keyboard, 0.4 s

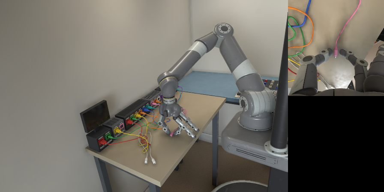R 68 629 946, 0 100 0, 89 0 -45, 20, tips 0 -23 175, 30 125 157, 0 21 178, -30 124 157. Base. Camera 653, -5 40 92, 99 13 0

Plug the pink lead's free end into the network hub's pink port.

> x11 thumb 0 5 0 middle 0 -7 0
